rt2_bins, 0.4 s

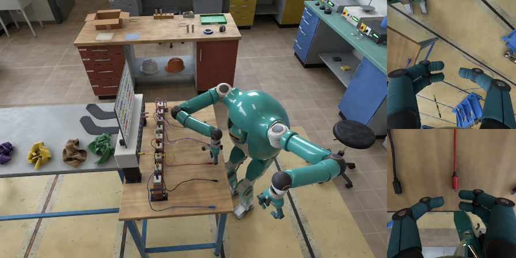R 308 -8 48, 0 0 -100, -46 -89 0, 24, tips 0 -21 129, 12 20 130, -12 20 130. L 395 488 270, 0 0 -100, 2 100 0, 24, tips 0 21 129, 12 -20 130, -12 -20 130. Base. Camera 957 740 1300, -39 -59 -70, -83 56 -1

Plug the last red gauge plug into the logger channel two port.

0 137 118 108 130 127 126 206 128 128 128 128 128 128 128 128 128 128 128 128 128 128 128 207 128 128 128 128 128 128 128 128 128 128 128 128
